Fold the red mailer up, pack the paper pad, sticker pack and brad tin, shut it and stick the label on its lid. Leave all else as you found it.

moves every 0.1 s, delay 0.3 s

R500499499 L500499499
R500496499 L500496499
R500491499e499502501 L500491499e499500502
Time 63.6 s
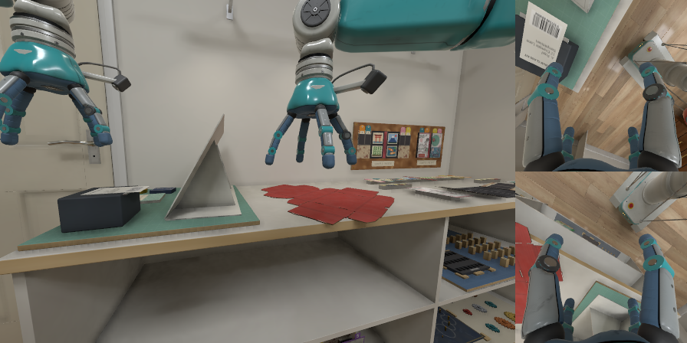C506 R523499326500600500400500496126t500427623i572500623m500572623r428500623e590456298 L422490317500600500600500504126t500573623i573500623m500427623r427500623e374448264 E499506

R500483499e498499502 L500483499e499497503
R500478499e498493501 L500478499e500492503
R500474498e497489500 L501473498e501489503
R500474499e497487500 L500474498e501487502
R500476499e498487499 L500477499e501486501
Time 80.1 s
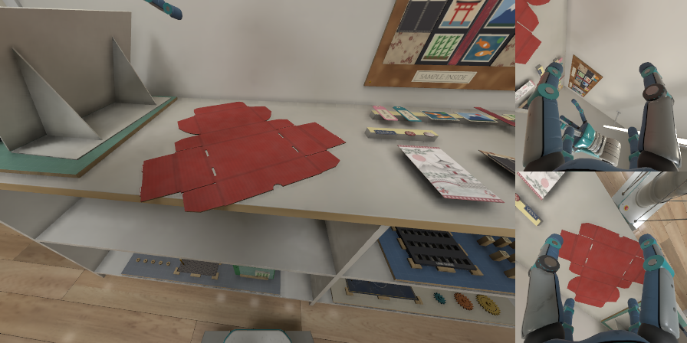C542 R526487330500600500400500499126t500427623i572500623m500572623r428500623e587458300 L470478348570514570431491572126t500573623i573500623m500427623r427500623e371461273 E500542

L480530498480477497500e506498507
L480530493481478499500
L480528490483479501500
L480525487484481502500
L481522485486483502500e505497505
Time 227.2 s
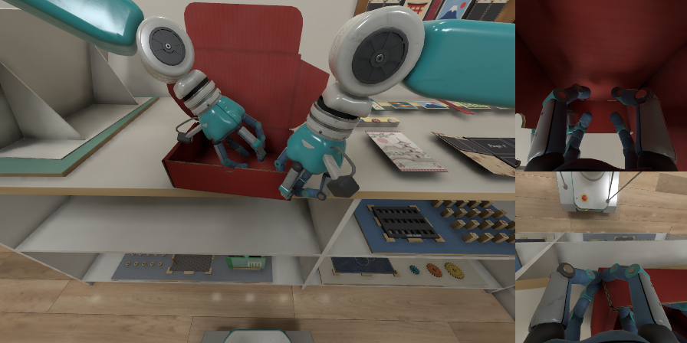C542 R516556305478597500429484569011t500491614i510500616m500516619r490500615e598504285 L498550327558581500442541571040t500527623i527500622m500474622r473500622e414466300 E500542

L506498502500500491500t500495500i496500500m500504500r505500500
L506497502500500492500t500498501
L504498501500500495500t500500502i501500503m500499503r499500503
Lt500494497i491500496m500509496r510500496
Lt500483491i476500487m500524486r524500486
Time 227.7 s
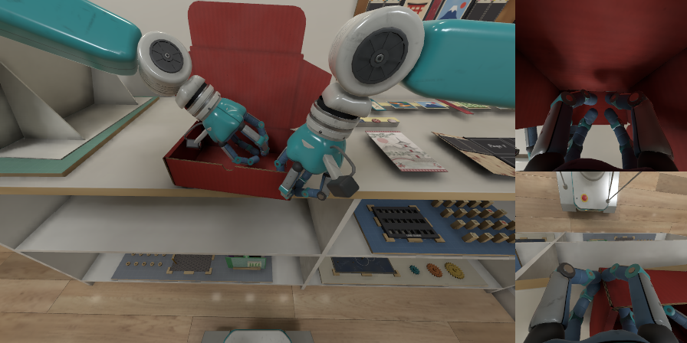C542 R516556305478597500429484569011t500491614i510500616m500516619r490500615e598504285 L502550328570572501448549570020t500517622i517500621m500483621r483500621e409476297 E500542

Lt500497499i496500498m500504498r504500498
Lt500496499i495500498m500506498r505500498
Lm500504499
Lt500502501i501500501m500500501r499500501
Lt500508503i509500504m500491504r491500504
Lt500510503i511500504m500489504r488500504
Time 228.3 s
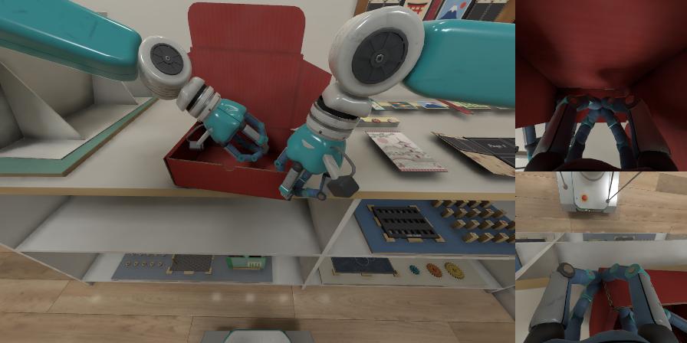C542 R516556305478597500429484569011t500491614i510500616m500516619r490500615e598504285 L503549328572570501450551570004t500509620i508500618m500492619r493500618e409479296 E500542

Li509500503
Lr494500502
Lt500498500i499500500m500502500r502500500
Lt500492497i490500496m500511496r511500496
Lt500498499i498500499m500503499r503500499
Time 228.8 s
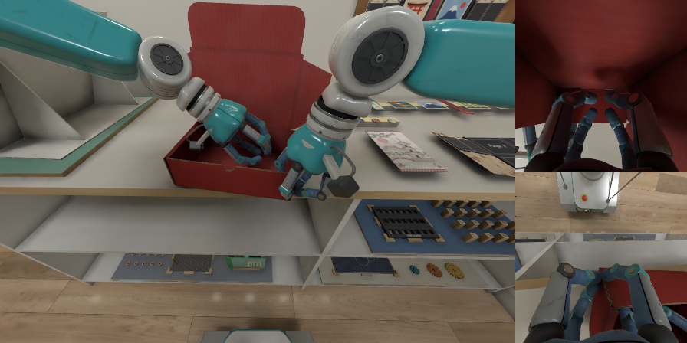C542 R516556305478597500429484569011t500491614i510500616m500516619r490500615e598504285 L503549328572570501450551570023t500519623i517500622m500483623r482500622e409479296 E500542

Lt500493497i490500496m500511495r511500495
Lt500503502i504500503m500495502r495500502
hold
hold
hold
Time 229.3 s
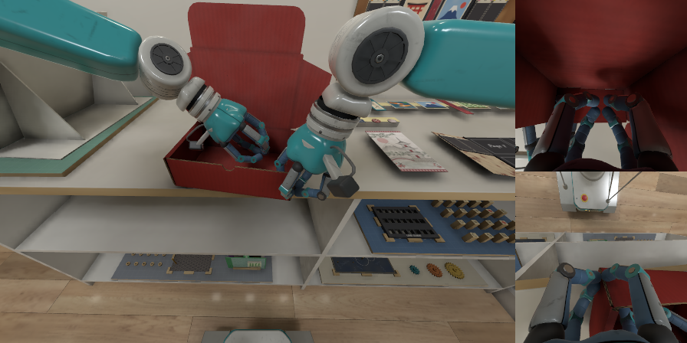C542 R516556305478597500429484569011t500491614i510500616m500516619r490500615e598504285 L503549328572570501450551570008t500512621i511500620m500491620r490500620e409479296 E500542

hold
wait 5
L504502500500502500500
L508505500500505500500
L510506500500506500500
L511505501500506500500
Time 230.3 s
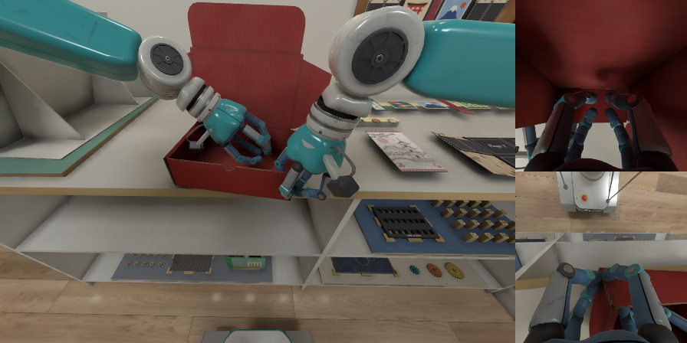C542 R516556305478597500429484569011t500491614i510500616m500516619r490500615e598504285 L503549328572570501450551570020t500517623i516500623m500483623r483500623e409479296 E500542

L510506501500506500500
L510506501500507500500
L510506501500506500500
L510505500500505500500
L511503499
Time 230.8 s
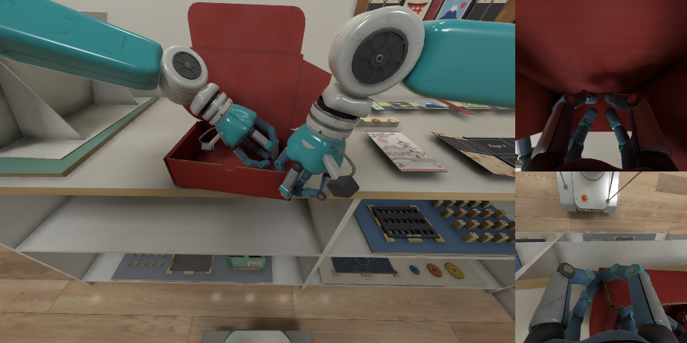C542 R516556305478597500429484569011t500491614i510500616m500516619r490500615e598504285 L508553329571570493457551575020t500517623i516500623m500483623r483500623e415486296 E500542

L511502498500501500500
L507505498
L503507499e506504499
L501506498i501500500r499500501e504502500
L500505498t500503501
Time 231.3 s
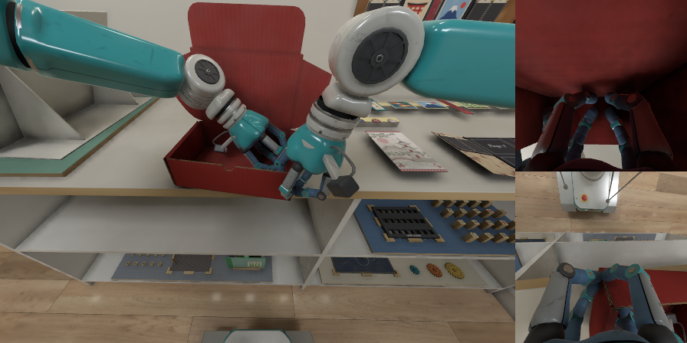C542 R516556305478597500429484569011t500491614i510500616m500516619r490500615e598504285 L513556329571570488463551578020t500517623i516500623m500483623r483500623e422491296 E500542

Lt500504502m500499501
Li504500502r498500501
Lt500505502i505500502
Lt500506503i506500503
Lt500507503m500498501r498500502
Rt500499501i490500493m500479486r511500493 Li507500503r497500502
Rt500494504i497500499m500488493r503500499 Lt500508504i508500503
Rt500487508i509500506m500502502r491500506
Rt500485508i516500508m500509504r484500508 Lt500509504i509500503r496500501
Rt500489505i516500507m500510504r482500508 Lt500510504
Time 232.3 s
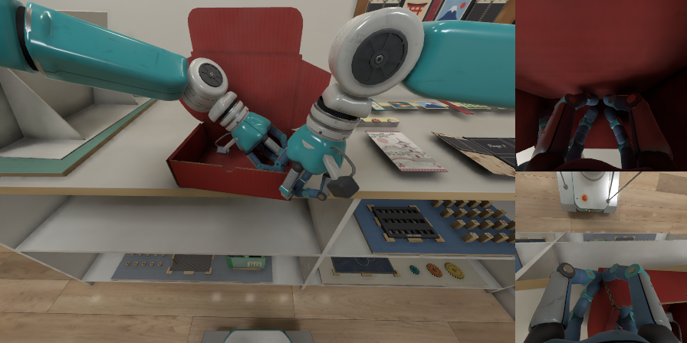C542 R516556305478598500429484569012t500491614i510500615m500516619r490500615e598504285 L514557330571569488463551578017t500514622i514500622m500484623r484500623e423491296 E500542

Ri509500503r489500504 Li510500503m500497501
R501494499m500503501r496500501 Lt500511504
R501481500 Lt500512504i511500504r496500502
R500469500
R500465500 Lt500513504i512500504r495500502
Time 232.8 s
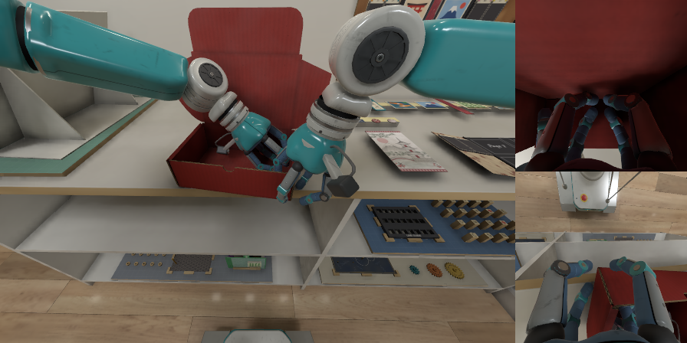C542 R516555305477597500429484569038t500475623i526500623m500526623r473500624e598504285 L514557330571570488463551578017t500514622i514500622m500484623r484500623e423491296 E500542

R500469503500501503500 Lt500514504
R500480511502505511500 Li513500504
R500491517504509518500 Lt500514505
R500495519504510521500 Lt500515505i514500505m500496501
R500494520503510522500 Lr494500502
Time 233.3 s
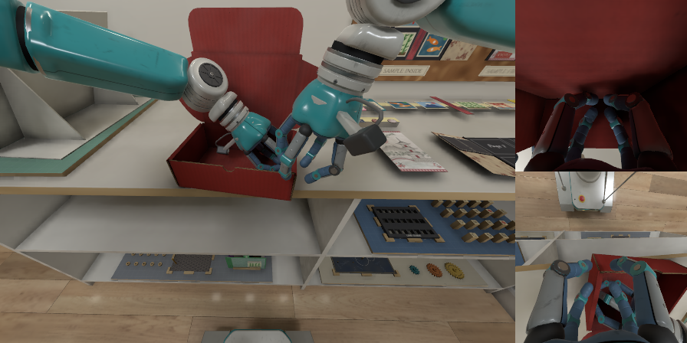C542 R516541306474596501431480570038t500474623i526500623m500526624r474500623e599498288 L514557330571569488463551578017t500515622i514500622m500484623r484500623e424491296 E500542

R499494520503510522500 Li515500505
R499495520502509522500 Lt500516505r494500501
R499495520502509522500
R500497517501507518500 Lt500516505i516500504r493500501
R500503509501504510500 Lt500516505r494500502
